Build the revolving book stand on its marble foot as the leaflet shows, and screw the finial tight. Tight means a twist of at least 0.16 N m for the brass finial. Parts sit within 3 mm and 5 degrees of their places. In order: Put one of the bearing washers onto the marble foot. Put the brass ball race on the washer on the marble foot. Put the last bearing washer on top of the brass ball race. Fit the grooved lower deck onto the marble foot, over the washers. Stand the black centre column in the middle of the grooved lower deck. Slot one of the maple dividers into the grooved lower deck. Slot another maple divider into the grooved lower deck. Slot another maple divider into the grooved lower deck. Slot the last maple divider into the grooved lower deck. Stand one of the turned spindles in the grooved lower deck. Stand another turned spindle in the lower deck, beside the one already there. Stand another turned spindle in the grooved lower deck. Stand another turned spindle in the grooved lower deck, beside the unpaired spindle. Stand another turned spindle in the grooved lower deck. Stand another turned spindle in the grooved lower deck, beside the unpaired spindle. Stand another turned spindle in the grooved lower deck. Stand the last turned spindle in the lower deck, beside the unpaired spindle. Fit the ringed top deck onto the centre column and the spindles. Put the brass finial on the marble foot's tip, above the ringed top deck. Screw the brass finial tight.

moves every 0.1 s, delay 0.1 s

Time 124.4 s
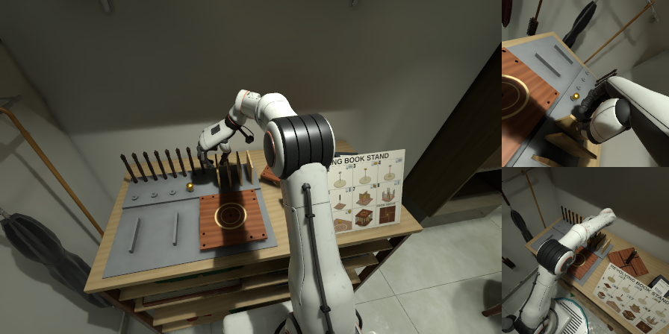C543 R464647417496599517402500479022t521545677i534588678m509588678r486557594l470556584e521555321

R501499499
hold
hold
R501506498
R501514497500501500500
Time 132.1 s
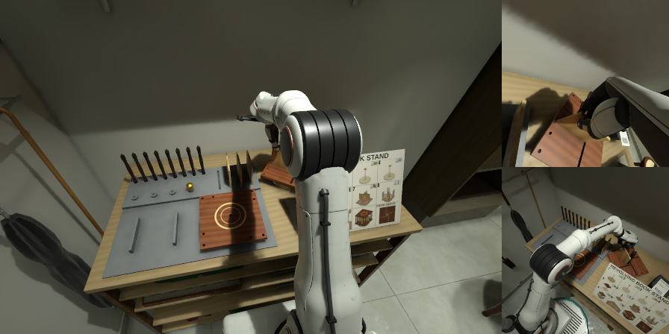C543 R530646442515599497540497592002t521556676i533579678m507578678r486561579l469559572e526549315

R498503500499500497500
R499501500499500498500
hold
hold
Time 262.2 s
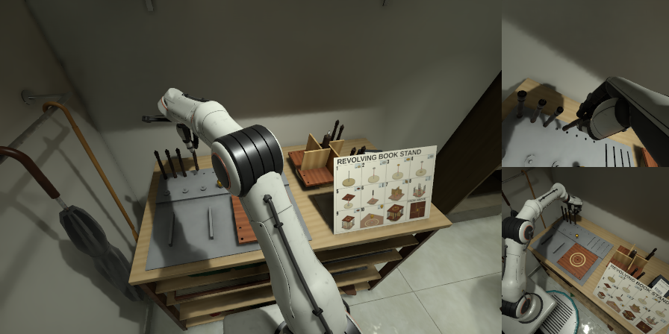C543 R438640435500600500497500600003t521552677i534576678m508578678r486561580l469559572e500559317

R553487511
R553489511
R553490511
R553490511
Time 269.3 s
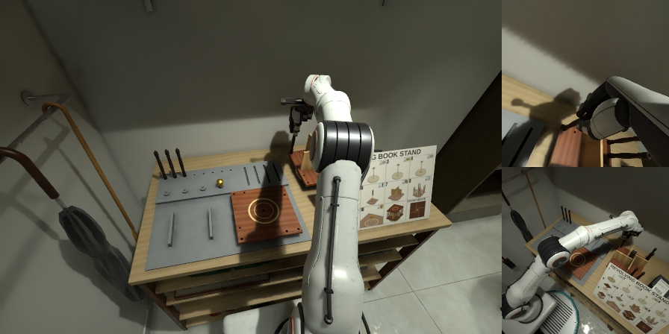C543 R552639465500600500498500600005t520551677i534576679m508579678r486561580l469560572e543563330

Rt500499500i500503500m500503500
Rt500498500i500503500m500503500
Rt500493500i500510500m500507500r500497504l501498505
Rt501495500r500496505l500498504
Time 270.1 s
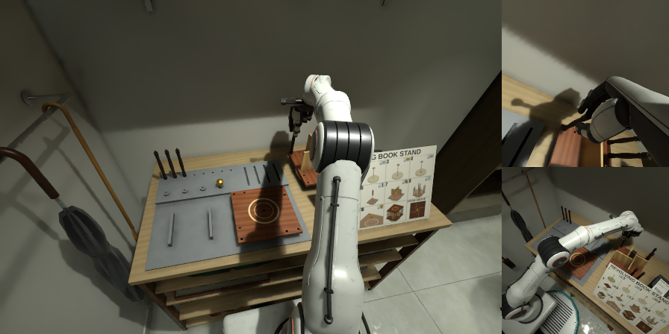C543 R552639465500600500498500600021t521545677i534587678m508588678r486557588l469556580e543563330

Rr500500503l501500502
Rr500500503l501500502
Rr500500503l500500502
Rr500500503
R500492499t500496500i500504500m501504500l501499501
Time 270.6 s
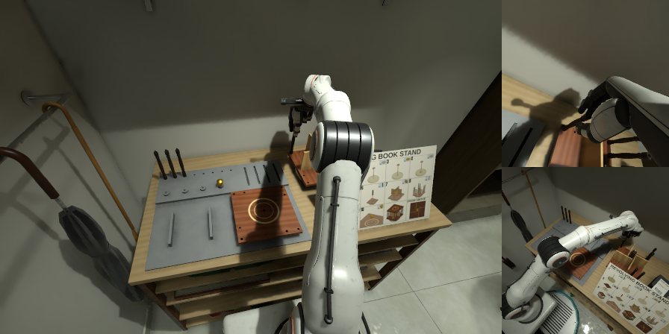C543 R552639465500600500498500600021t521545677i534587678m508588678r486557592l469556583e543563330

R500479499l501499501
R500470499
R500470498
R497476498
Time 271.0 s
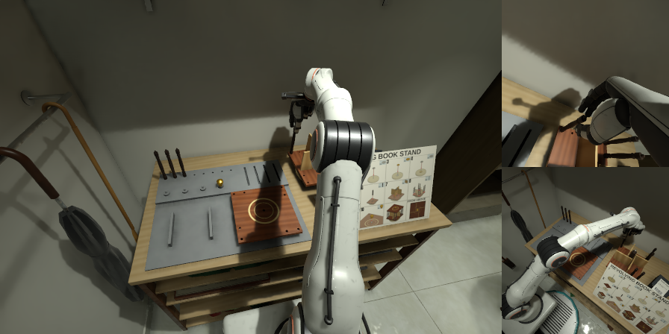C543 R552631465500600500498500600028t521542677i534591678m509591678r486557594l470555585e543562329

R491482497
R478487493
R464489489
R453492487
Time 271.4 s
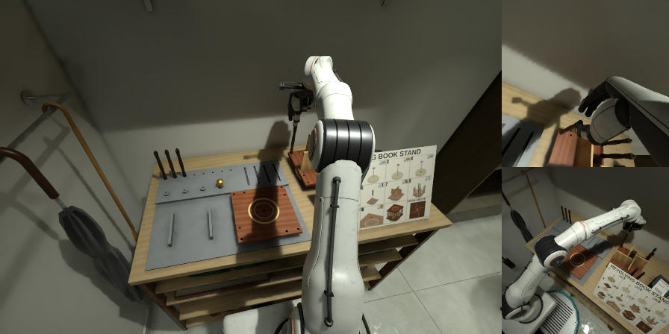C543 R548624463500600500498500600029t521542677i534591678m509592678r486557594l470555585e541560328

R448496486
R448499486
R448501486
R447503487
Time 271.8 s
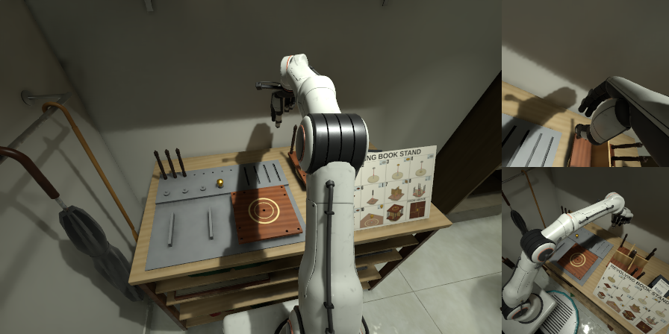C543 R526622458500600500498500600029t521542677i534591678m509592678r486557594l470555585e533554321

R448504487
R448505487
R448505487
R447506487
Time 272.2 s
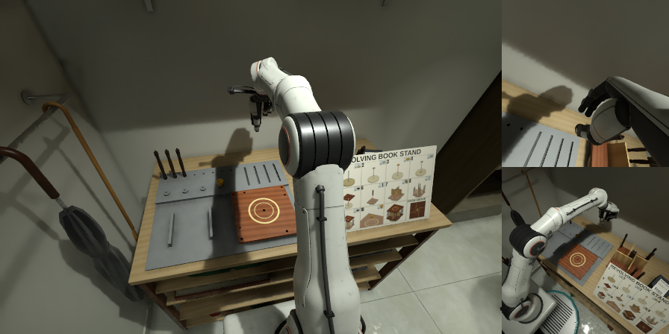C543 R504624453501600500498500600029t521542677i534591678m509592678r486557594l470555585e525552318

R448506487500499501500
R449506487
R449506486
R448506486
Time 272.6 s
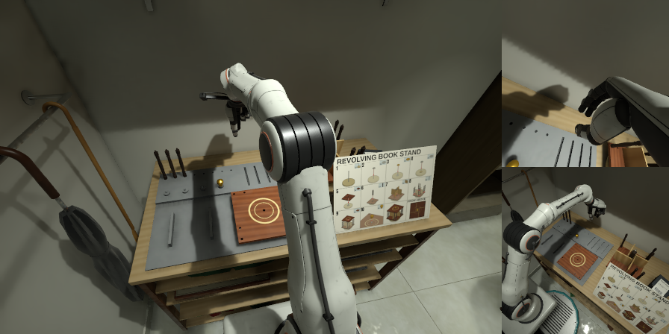C543 R480627447500600500498500600029t521542677i534591678m509592678r486557594l470555585e517552316

R449506486
R449506485
R449505485
R448504485
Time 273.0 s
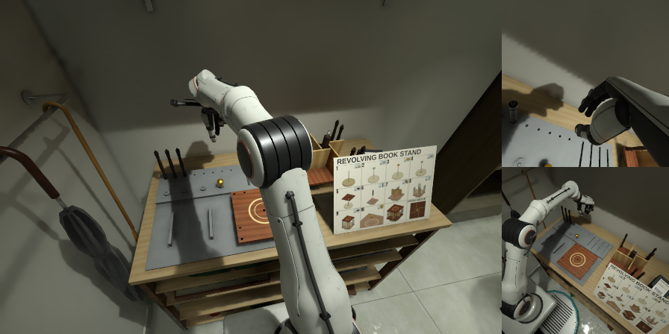C543 R458630441500600500498500600029t521542677i534591678m509592678r486557594l470555585e509554316

R450504485
R452504485
R454503486
R462502489
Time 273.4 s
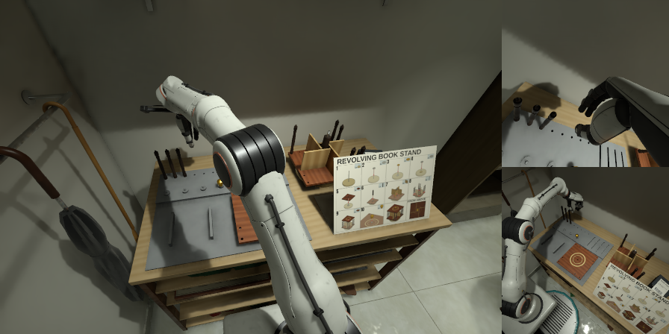C543 R435632435500600500498500600029t521542677i534591678m509592678r486557594l470555585e499559317

R472502492
R484501495
R494499498
hold
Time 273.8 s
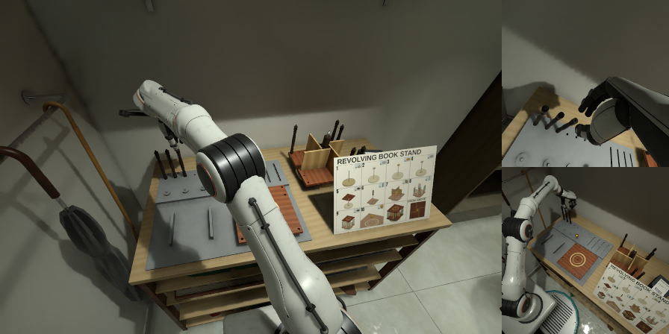C543 R422633431500600500498500600029t521542677i534591678m509592678r486557594l470555585e492564318

hold
hold
hold
hold
R503498499
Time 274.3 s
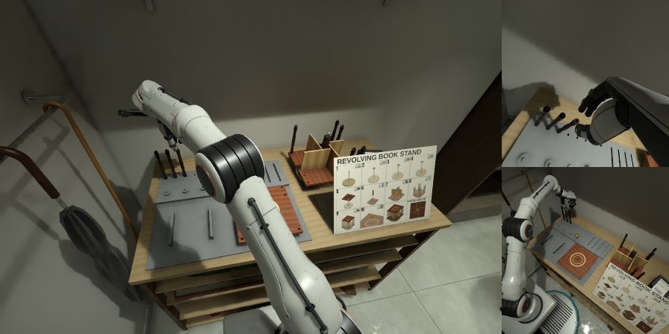C543 R421633432500600500497500600029t521542677i534591678m509592678r486557594l470555585e492565318

hold
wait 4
R502499499
hold
hold
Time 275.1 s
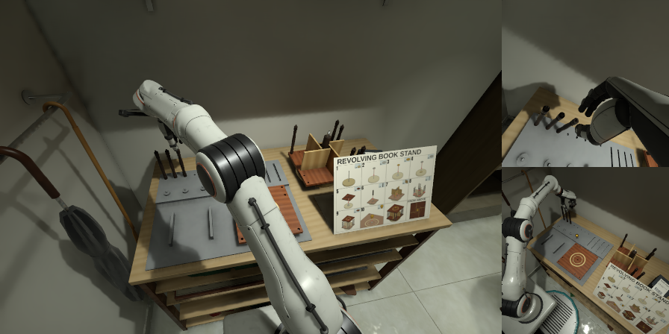C543 R422633431500600500497500600029t521542677i534591678m509592678r486557594l470555585e492564318

hold
R500508499
R498517499
R498524499
R500523499t500505500i500496500m500496500
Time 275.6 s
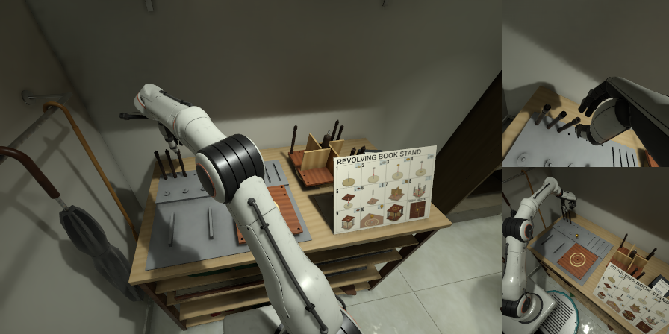C543 R421637431500600500497500600029t521542677i534591678m509592678r486557594l470555585e492565318

R502521499t500507500i500494500m500494500
R502518499t500507500i500493500m500494500
R501511499t500506500i500493500m500494500
Rt500505500i500493500m500494500
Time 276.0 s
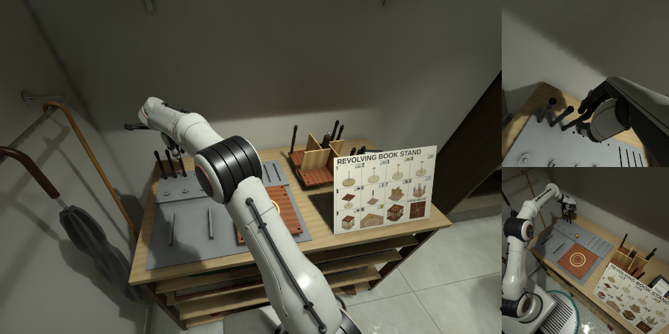C543 R421647431500600500497500600017t521548677i534585679m509586678r486557594l470555585e491566319

Rt500505500i500493500m500494500
R502498499t500506499i500493499m500494499
Rt500503499i499498499m499498499
Rt501507497i499498498m499497498r500500498l500500498
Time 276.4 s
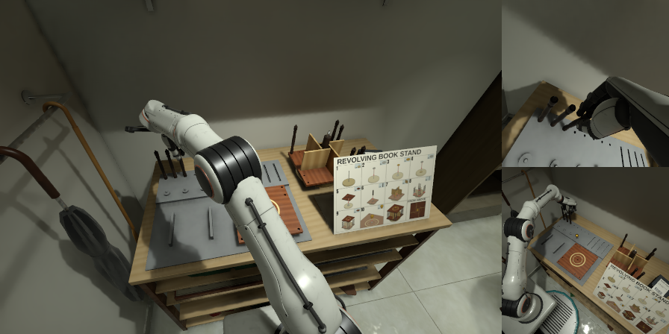C543 R421648431500600500497500600006t521552677i534578679m510580679r486557594l470555585e491566319

Rt501511496i499497498m499496497r500500496l501500496
Ri499495498r500500496
R501498499m500495498r500500496l501501496
R501491499r500500496l501501496
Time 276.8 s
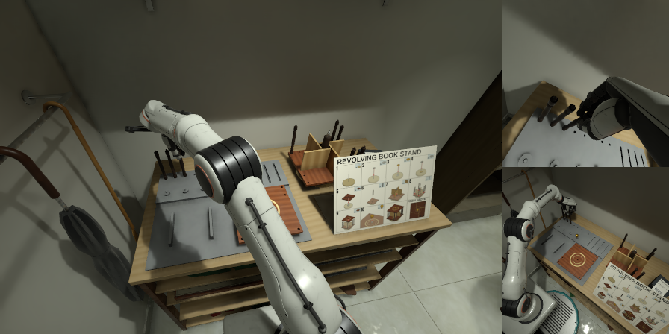C543 R421648431500600500497500600004t521554676i534578678m508579677r486557590l470556581e491566319

R501484499r500500496
R501482499m500496498r500501496l500501497
R504486500r499501496l500501497
R513488500500501500500
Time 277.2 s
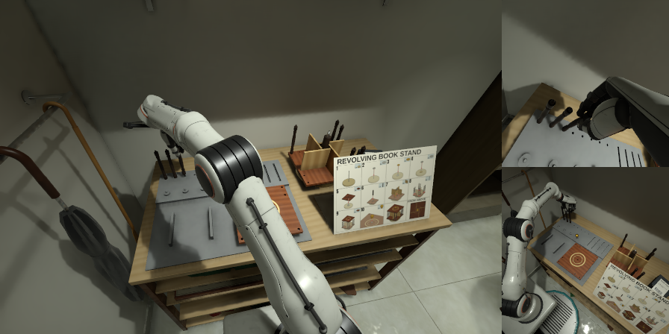C543 R421643431500600500497500600004t521554676i534578678m509579678r487557586l470557577e491565318

R525489500r499501496l500501497
R539489502500501500500
R551490504499502500500
R555490505r500502499l500501499
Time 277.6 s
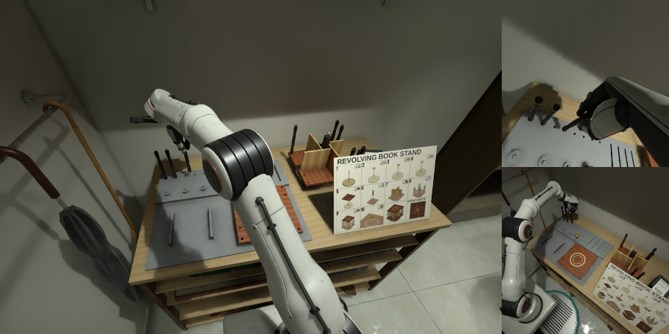C543 R431639432500600500499500600004t521554676i534578678m509579678r486558581l469558573e497560316

R554491506500502500500
R554492508
R555493508500502500500r500502499
R555493509500502500500
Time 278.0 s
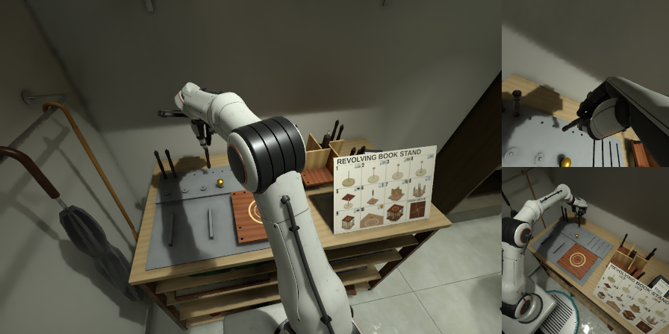C543 R454636435500600500501500600004t521554676i534578678m509579678r486560580l469559572e508552313

R555492509500502499500
R553492509499502499500
R553492509500503499500
R554492508
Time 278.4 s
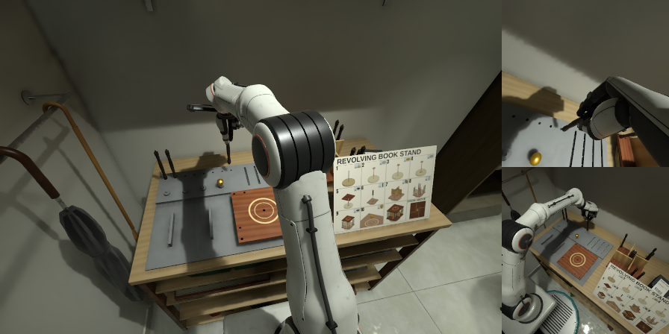C543 R478633440500600500504500600004t521554676i534578678m509579678r486561579l469559572e517549311

R553491508500502500500
R554490508500502500500
R555491508500503499500
R554490507
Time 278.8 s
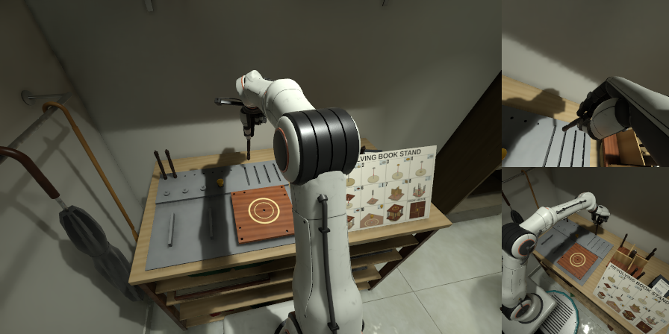C543 R501630444500600500507500600004t521554676i534578678m509579678r486561579l469559572e524547311

R554490507500502500500
R554491506500502500500
R554491507500502499500
R552492508501502499500
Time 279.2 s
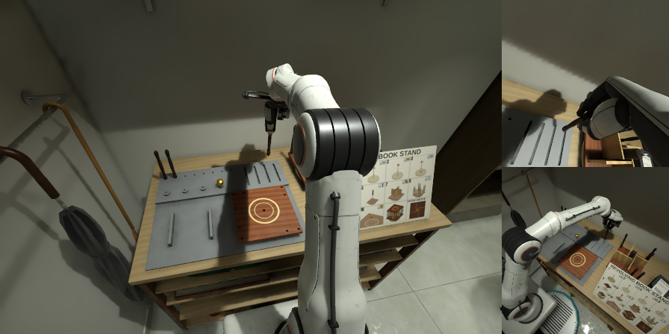C543 R524626447500600500510500599004t521554676i534578678m509579678r486561579l469559572e531547312

R552494511501502499500
R552496515500502500500
R549498519500502500500
R543502525
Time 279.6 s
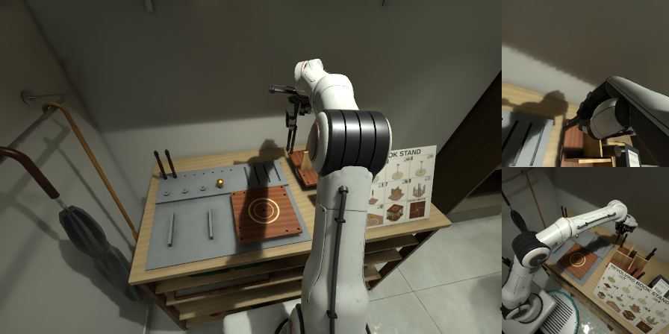C543 R547623453500600500513500599004t521554676i534578678m509579678r486561579l469559572e538551317

R534504529501502499500
R523505525
R513504518
R505501510
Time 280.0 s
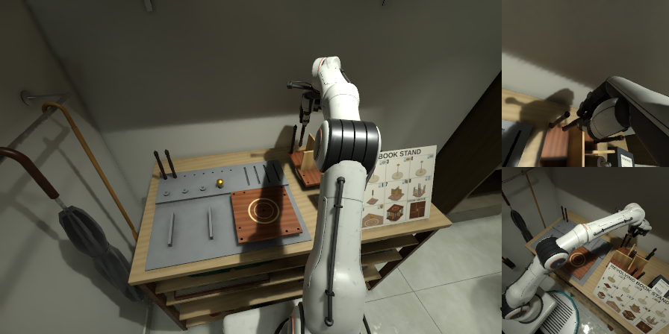C543 R562625464500600499515501599004t521554676i534578678m509579678r486561579l469559572e545563329

hold
hold
hold
hold
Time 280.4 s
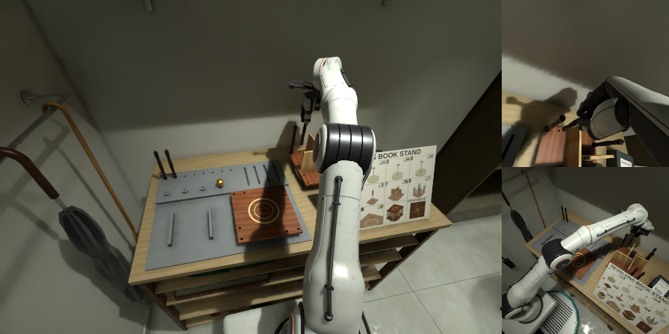C543 R564626467500600500515500599004t521554676i534578678m509579678r486561579l469559572e545565332

hold
hold
R498499499
R498499499500500501500
hold
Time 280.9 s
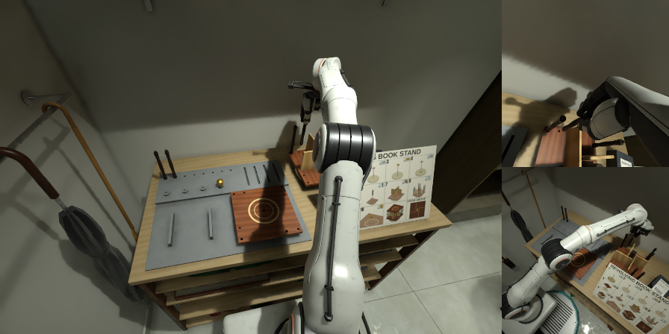C543 R563626467500600500515500599004t521554676i534578678m509579678r486561579l469559572e545565332

hold
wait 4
R501504500
R501510501
R501513501
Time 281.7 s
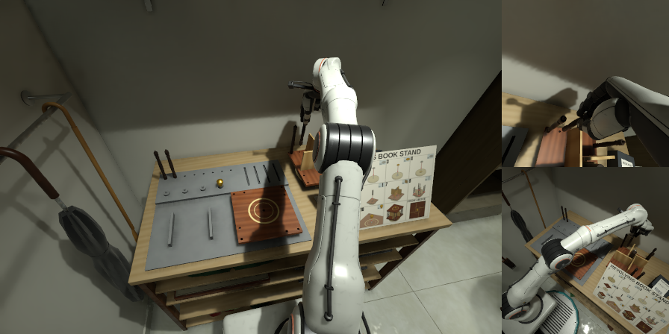C543 R563626467500600500515500599004t521554676i534578678m509579678r486561579l469559572e545566332

R500510500
R500505499
hold
hold
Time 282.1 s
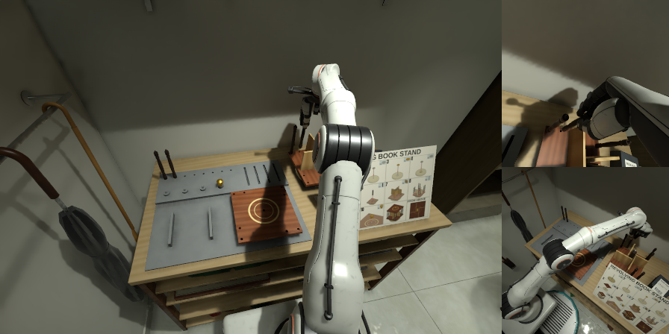C543 R563631468500600500515500599004t521554676i534578678m509579678r486561579l469559572e546567333

hold
Ri498494498
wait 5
R499505498
R498511497
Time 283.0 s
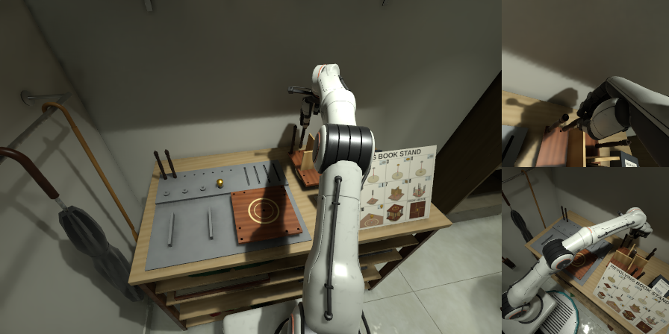C543 R564631468500600500515500599004t521554676i534578678m509579678r486561579l469559572e546566333

R498512498
R499508499
R500506498
R500505497
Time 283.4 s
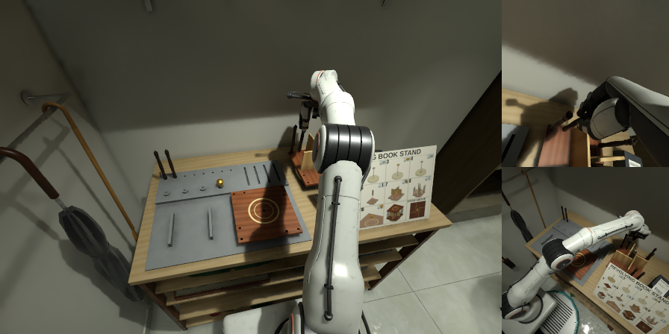C543 R563636468500600500515500599004t521554676i534578678m509579678r486561579l469559572e545566332

R501504496
R501504496
hold
hold
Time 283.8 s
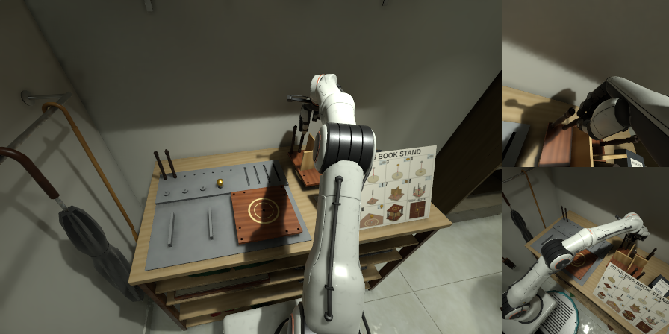C543 R563639467500600500515500599004t521554676i534578678m509579677r486561579l469559572e545565332

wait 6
Rt500504499i499497499m500498499
R500499498t500499500i500499500m500499500
Ri500501500m500501500
Rt500499500i500502500m500502500
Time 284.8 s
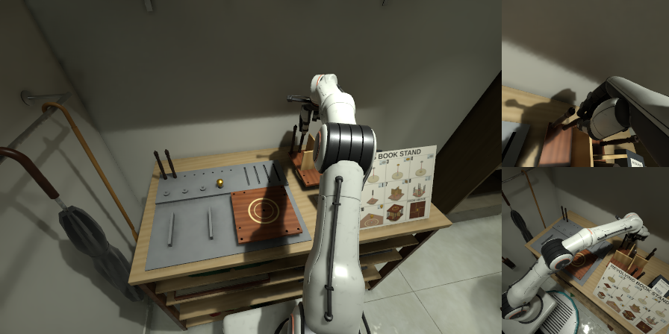C543 R563639466500600500515500599006t521552676i534578678m509579678r486561579l469559572e545565332

Rt500499500i500503500m500503500
Rt500498500i500503500m500503500
Rt500494500i500507500m500506500r500498505l501498504
Rt501495500l500498504
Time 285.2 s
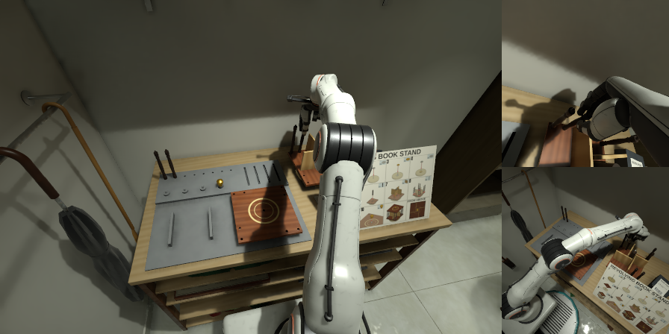C543 R563639466500600500515500599011t521550677i534582678m509583678r486561580l469559572e545565331

Rm500503500r500498509l501497508
Rr500498507l500499505
Rr499500505l500500504
Rr500500503l501500502
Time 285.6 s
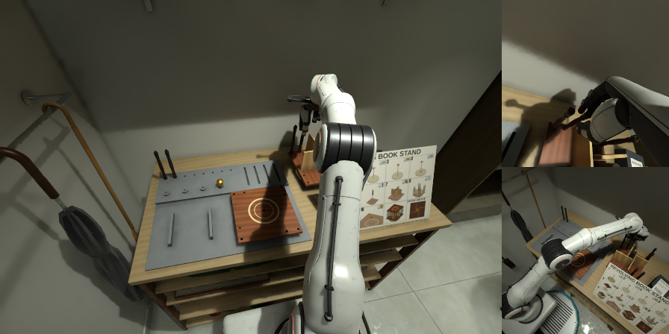C543 R563639466500600500515500599020t522546676i534587678m509587678r486558590l469556580e545565331

Rr500500503l501500502
Rl501500502
Rr500499502l500500502
R499492499t500496500i500504500m500504500l500499502
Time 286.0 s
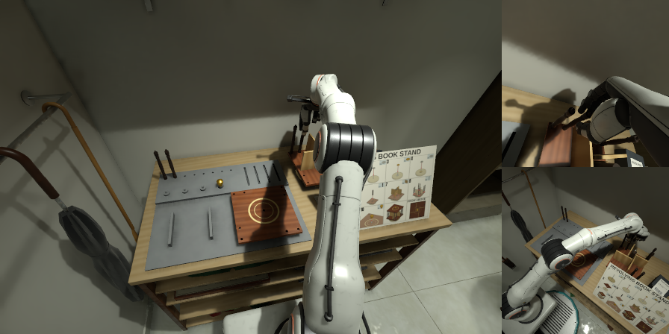C543 R563639466500600500515500599020t522546676i534587678m509587678r486558593l470556583e545565332

R499479499
R500470499
R501469499l501500500
R498476498500499500500
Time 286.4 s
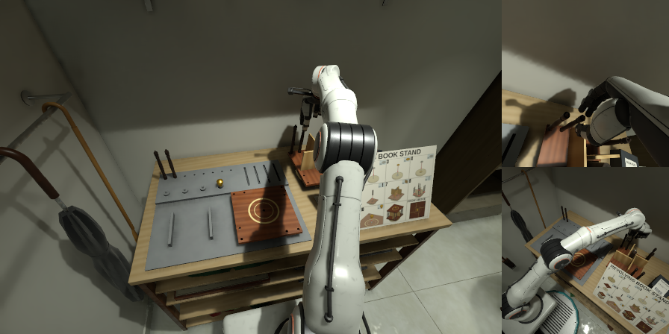C543 R563630467500600500515500599028t521542676i534591678m509591678r486557594l469555585e545565331

R492483497500498500500
R480487494500497500500
R466489490500496500500
R455491486500496500500
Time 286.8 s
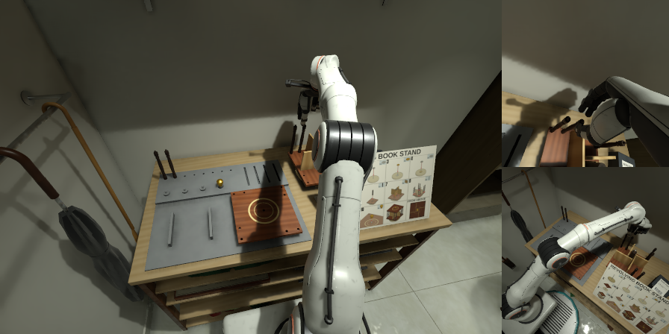C543 R557623465500600501512500599028t521542676i534591678m509591678r486557594l470555584e544563329

R450495485499496500500
R447498485499497500500
R446499486500497500500
R448500486500496500500
